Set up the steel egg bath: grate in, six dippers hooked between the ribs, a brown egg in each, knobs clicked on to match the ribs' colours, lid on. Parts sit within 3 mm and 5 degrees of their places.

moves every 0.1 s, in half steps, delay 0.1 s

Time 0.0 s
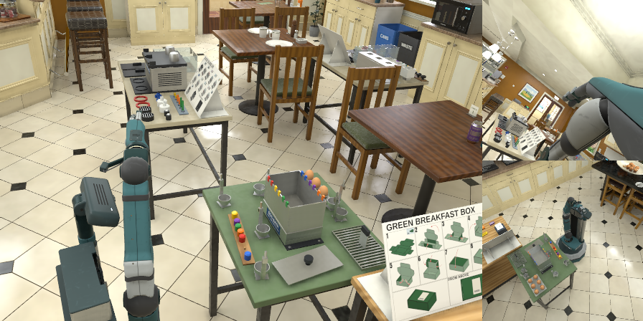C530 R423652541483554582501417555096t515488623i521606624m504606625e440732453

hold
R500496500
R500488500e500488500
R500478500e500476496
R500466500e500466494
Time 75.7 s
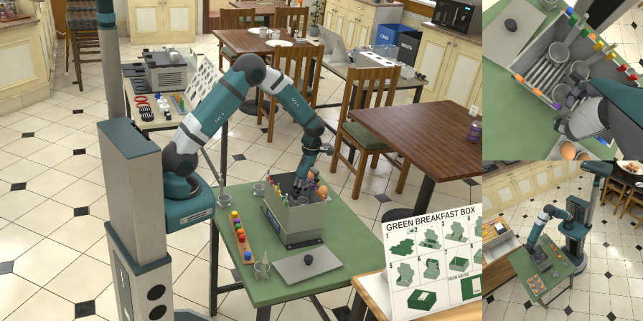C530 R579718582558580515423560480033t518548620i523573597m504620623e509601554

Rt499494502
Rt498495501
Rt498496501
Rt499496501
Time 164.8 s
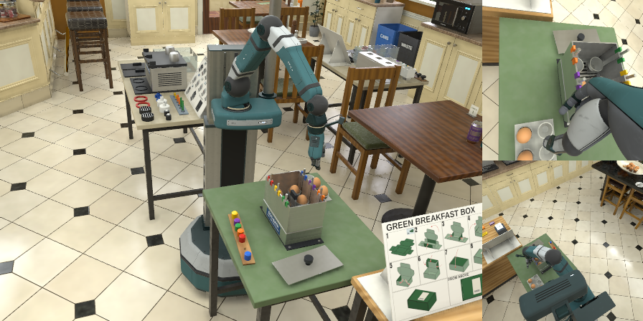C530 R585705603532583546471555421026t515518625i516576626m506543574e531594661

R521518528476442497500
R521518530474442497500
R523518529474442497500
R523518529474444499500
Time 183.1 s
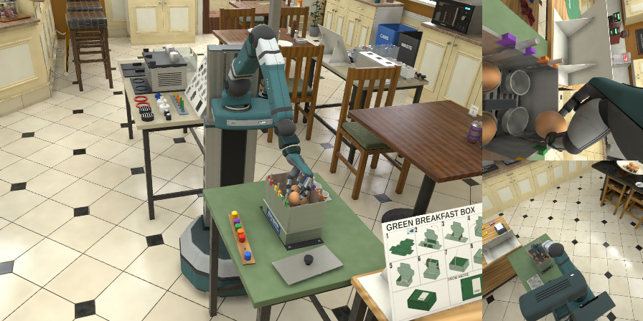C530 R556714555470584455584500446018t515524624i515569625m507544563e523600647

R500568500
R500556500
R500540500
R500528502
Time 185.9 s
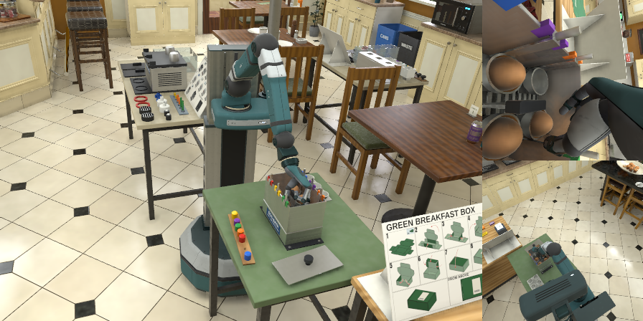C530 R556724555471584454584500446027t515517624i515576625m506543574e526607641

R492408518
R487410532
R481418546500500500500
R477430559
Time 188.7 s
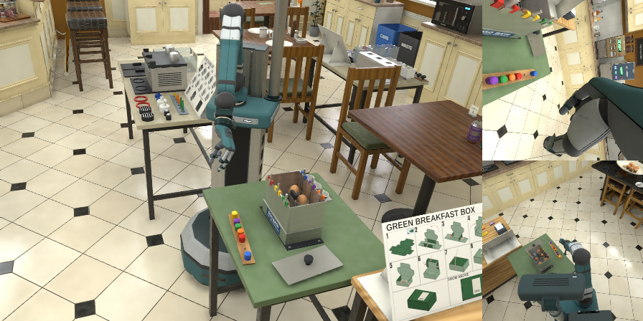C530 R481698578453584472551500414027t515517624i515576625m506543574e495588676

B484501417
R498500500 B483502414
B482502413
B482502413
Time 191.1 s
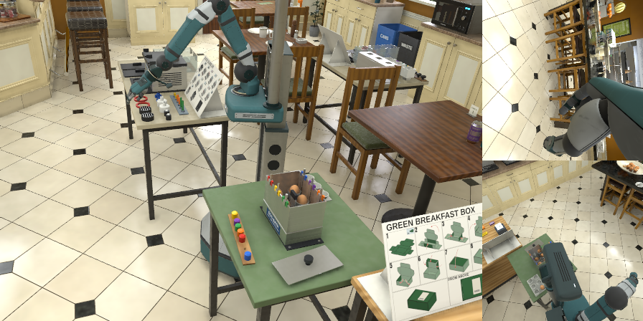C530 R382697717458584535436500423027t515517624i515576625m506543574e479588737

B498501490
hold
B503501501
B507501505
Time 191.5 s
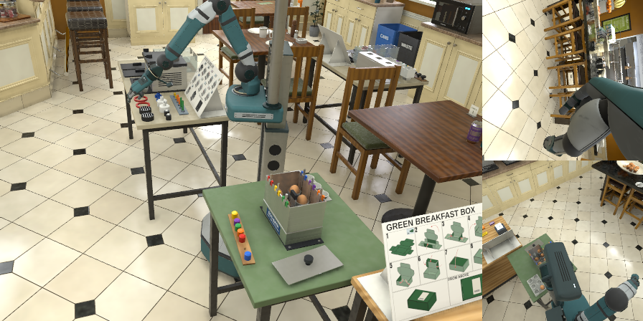C530 R382697720459584536434500425027t515517624i515576625m506543574e480588739

B511501508
B514501510
B517501512
B521501515
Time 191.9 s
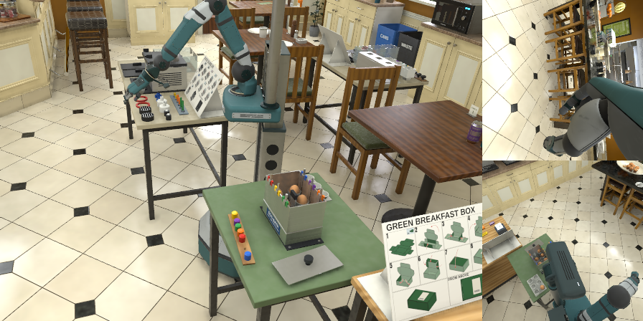C530 R378697714458584534437500422027t515517624i515576625m506543574e476588737

B525501518
B529501520
R500500498 B532501521
R500500498 B535501524
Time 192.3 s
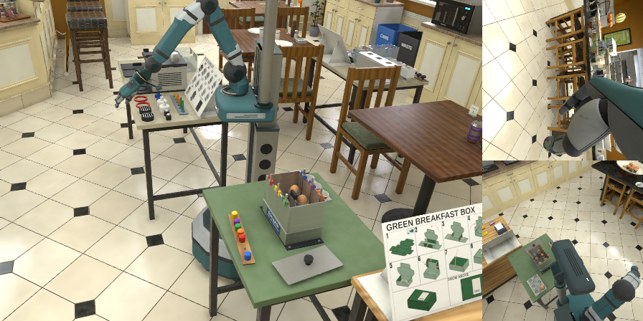C530 R371697704456584532442500419027t515517624i515576625m506543574e467588733

B538501528
B542501531
B545501534
B548501538
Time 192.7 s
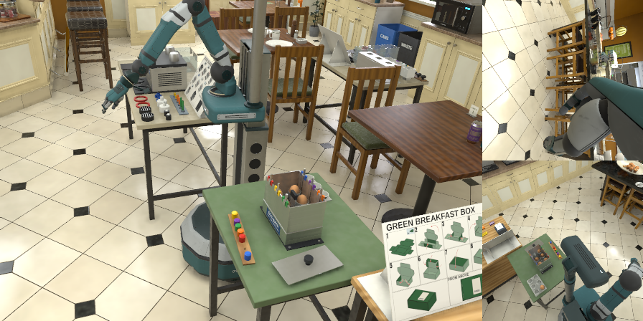C530 R359697686452584526451500413027t515517624i515576625m506543574e452588726

B551501542
R500500498 B554501545
B556502548
B559502552
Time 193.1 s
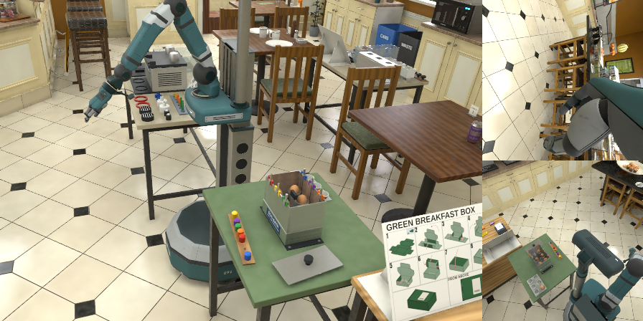C530 R346697662449584520463500407027t515517624i515576625m506543574e434588714

B562502554
B564502556
B566503560
B568503562
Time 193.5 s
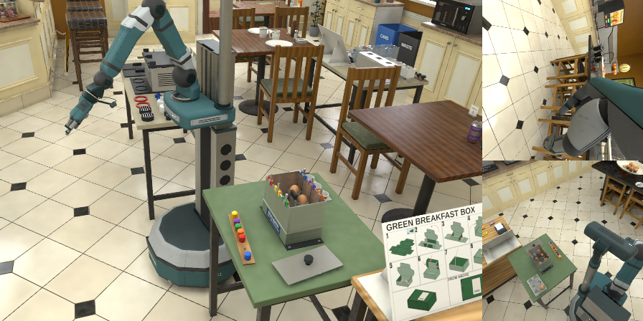C530 R336698631447584512479500402027t515517624i515576625m506543574e415588698

R502500498 B569504563
B571504565
B574504567
B575504567
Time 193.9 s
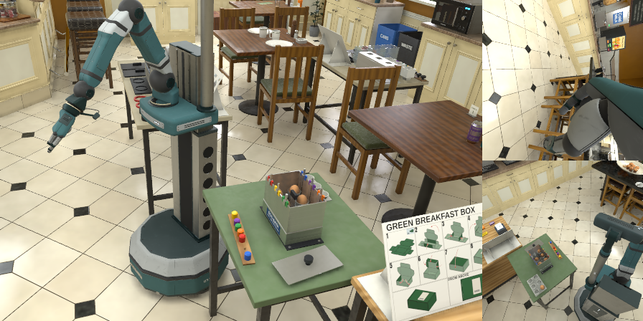C530 R332697595446584501497500400027t515517624i515576625m506543574e397588675

B576505569
B577505570
B578505570
B578505570
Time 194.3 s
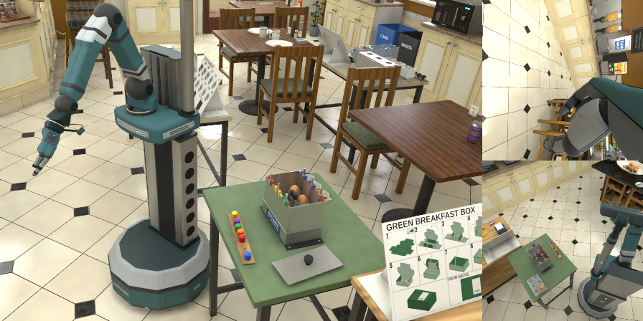C530 R334697555447584490517500402027t515517624i515576625m506543574e382588647

B578506570
B579506571
B580506570
B580506569
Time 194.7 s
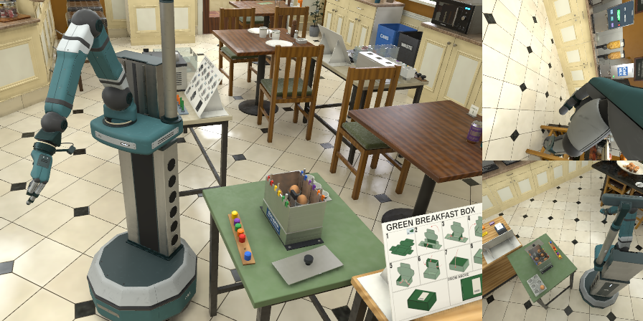C530 R345697515450584479538500407027t515517624i515576625m506543574e373588615

B579506570
B578506568
B578505568
B577505566
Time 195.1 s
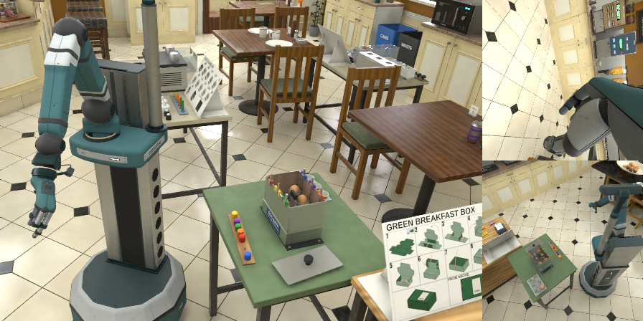C530 R365697478455584469556500417027t515517624i515576625m506543574e371588582

B576505567
B574505565
B573505564
B572505562
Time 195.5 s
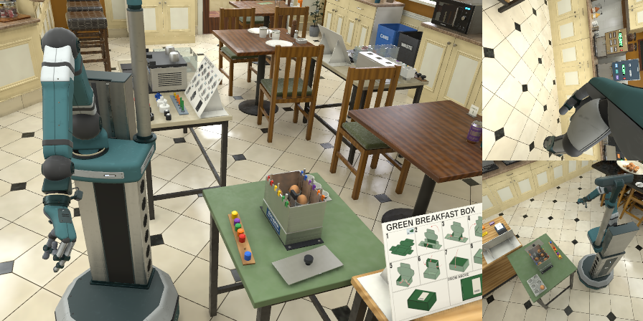C530 R390697448462584461572500430027t515517624i515576625m506543574e375588550

B571504560
B569504558
B566504557
B564504555
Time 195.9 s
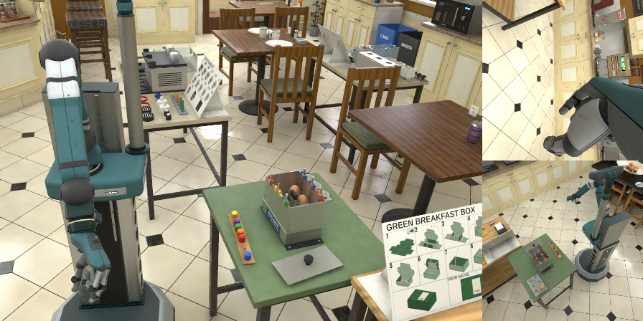C530 R418698424470584455583500445027t515517624i515576625m506543574e385588522

B562503552
B560503550
R500500500 B557503548
B554502546
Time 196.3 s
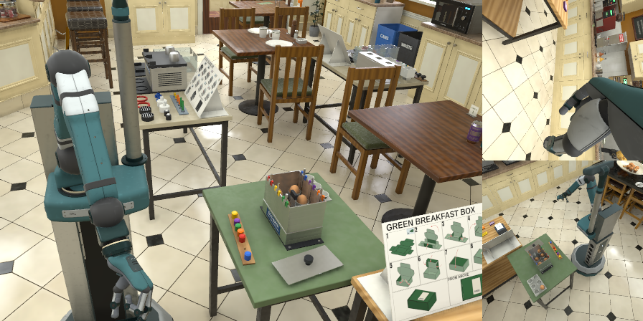C530 R446698408478584451591500459027t515517624i515576625m506543574e398588499

B552502543
B549502542
B546502539
B542501535
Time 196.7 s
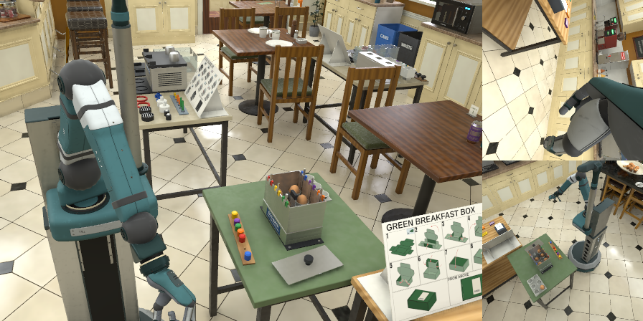C530 R468698399484584448595500470027t515517624i515576625m506543574e411588481

B540501532
B536501530
R500500500 B533501528
B529501524
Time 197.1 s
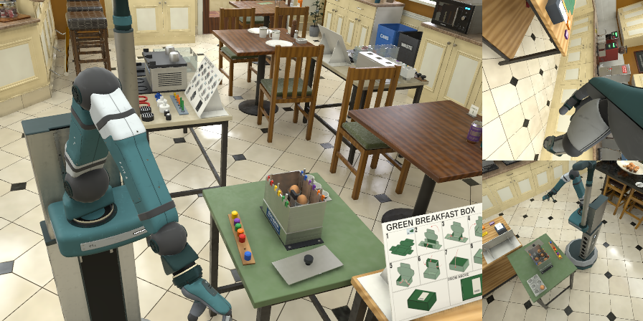C530 R491698393490584447598500481027t515517624i515576625m506543574e423588469

R498498500 B526500521
B522500517
B518500516
B514500514
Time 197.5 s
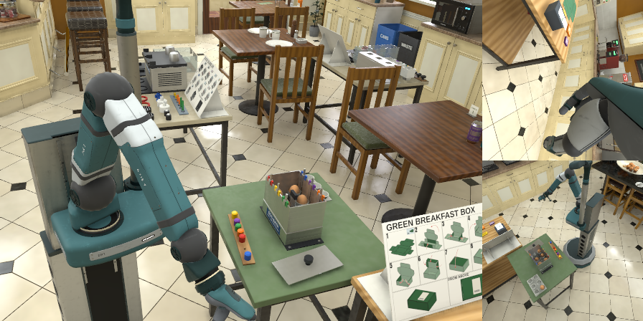C530 R503698390493584446599500487027t515517624i515576625m506543574e432588462

B511500511
R498500500 B508500508
hold
hold
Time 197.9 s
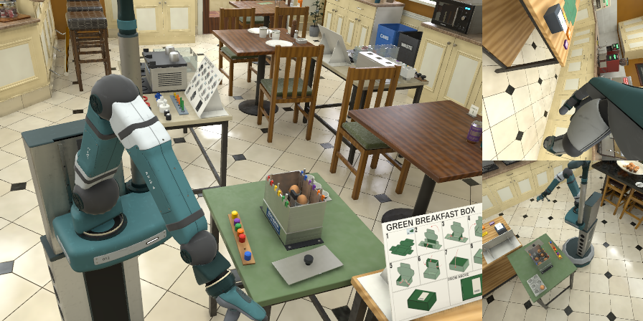C530 R508698389494584446599500490027t515517624i515576625m506543574e436588459

hold
hold
hold
hold
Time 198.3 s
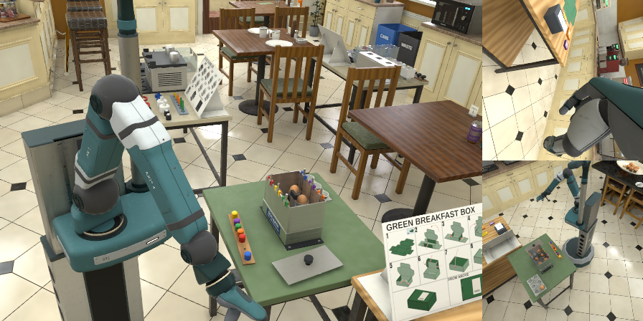C530 R508697390494584446599500490027t515517624i515576625m506543574e436588459

hold
hold
B501500505
B503500513
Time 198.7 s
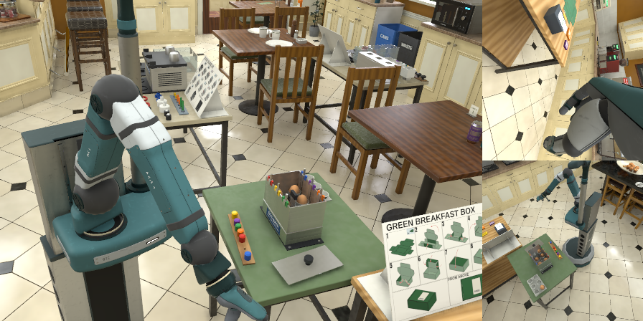C530 R508697390495584446600500490027t515517624i515576625m506543574e436588459

B505500522
B507500529
B508500537
R502500502 B510500545
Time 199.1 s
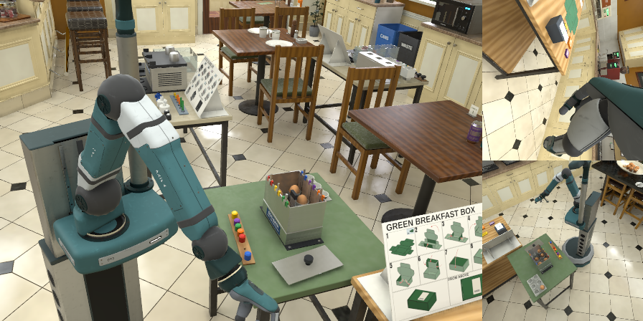C530 R516697396498584446600500497027t515517624i515576625m506543574e439588459

B511501552
B513501558
B514501564
B516501569
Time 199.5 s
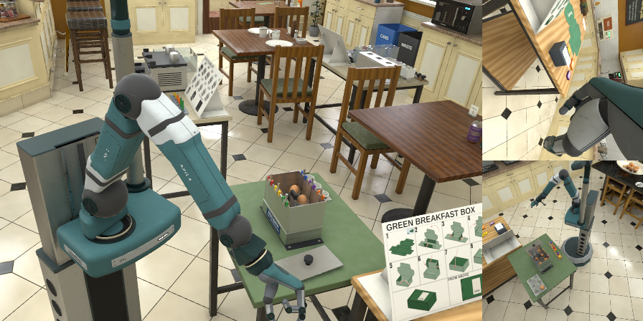C530 R534697412507584446599500513027t515517624i515576625m506543574e447588462

B516501574
B517501578
R500500502 B518501582
B519501584
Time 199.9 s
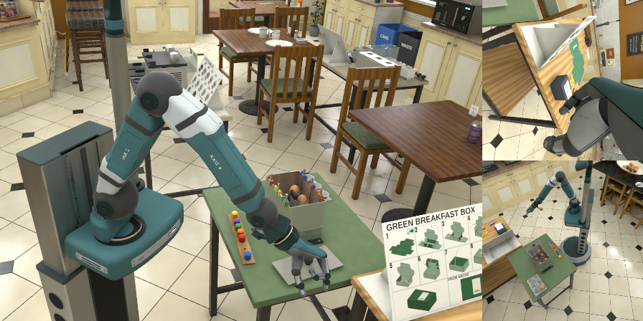C530 R553697438519584449594500534027t515517624i515576625m506543574e457588467

B519502586
B519502587
B519502585
B518502584
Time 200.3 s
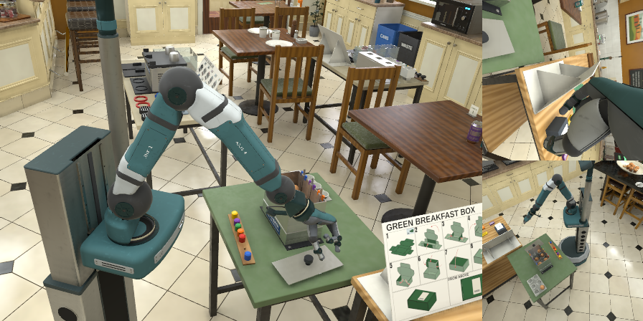C530 R567698467529584454584500554027t515517624i515576625m506543574e467588476

R500500500500500500500 B518502583
B518502580
B517502577
B516502573
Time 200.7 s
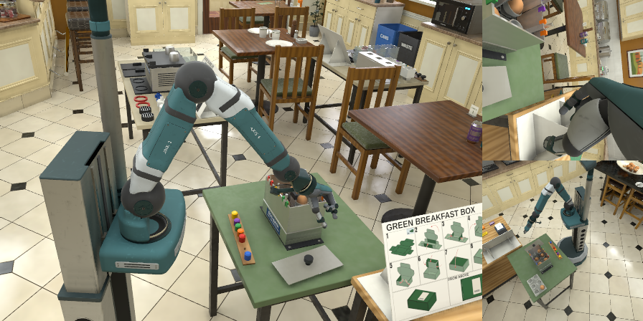C530 R574698507541584464566500575027t515517624i515576625m506543574e475588487

B515501568
B514501563
B512501557
B511501552
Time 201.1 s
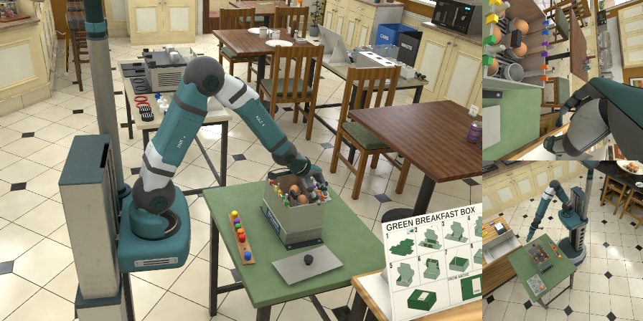C530 R572698535547584472551500586027t515517624i515576625m506543574e479588497

B509501544
B508501537
R500500498 B506501529
B504501520
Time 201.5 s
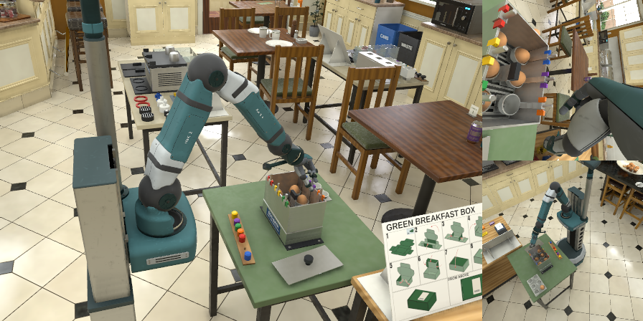C530 R569698551550584478541500591027t515517624i515576625m506543574e481588504

B502501512
R502498498
hold
hold
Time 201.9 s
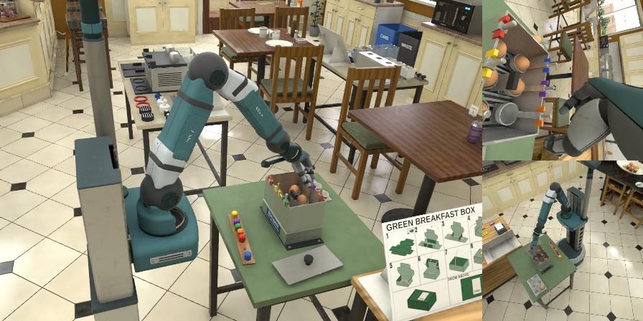C530 R567698557550584480537500593027t515517624i515576625m506543574e481588506

hold
R500478502 B500500500
R500458510500498500500
R501460540500492500500
R504480572500488500500
